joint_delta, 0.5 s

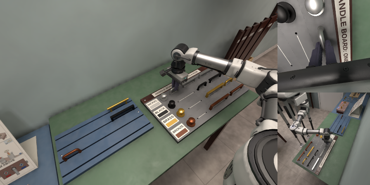R joints 77 87 -87 100 -92 93 -68, 702 -235 63, 0 -1 -100, 100 1 0, 10. Torso joints 624. Base. Camera 310 203 613, 63 -32 -71, -53 -85 -8

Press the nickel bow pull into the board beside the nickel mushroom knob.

R500492489499489490499491 B500500500
